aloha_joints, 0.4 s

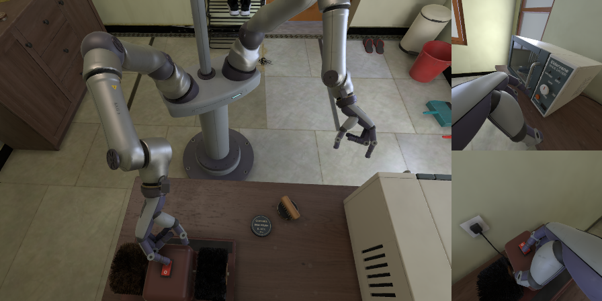R joints 12 32 76 117 -26 -56, 695 -393 979, 69 28 -67, 23 -96 -17, 22, tips 16 20 137, 25 81 138, 5 36 98, -11 31 88. L joints 0 33 106 23 -21 23, 651 251 913, 52 -56 -65, -73 -68 0, 51, tips 16 -1 137, 27 -101 138, 6 -37 98, -11 -30 88. Camera 844 -299 1618, -47 20 -86, 44 90 -3
[0.008, 0.574, 1.857, 0.406, -0.360, 0.394, 0.48, 0.016, -0.001, 0.137, 0.027, -0.101, 0.138, 0.006, -0.037, 0.098, -0.011, -0.030, 0.088, 0.202, 0.565, 1.330, 2.035, -0.462, -0.978, 0.21, 0.016, 0.020, 0.137, 0.025, 0.081, 0.138, 0.005, 0.036, 0.098, -0.011, 0.031, 0.088]

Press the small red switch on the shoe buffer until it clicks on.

[0.008, 0.575, 1.855, 0.408, -0.360, 0.392, 0.48, 0.017, -0.001, 0.137, 0.027, -0.100, 0.138, 0.005, -0.037, 0.098, -0.011, -0.030, 0.088, 0.203, 0.579, 1.359, 1.971, -0.449, -0.904, 0.21, 0.016, 0.020, 0.137, 0.025, 0.082, 0.139, 0.005, 0.036, 0.098, -0.011, 0.030, 0.087]
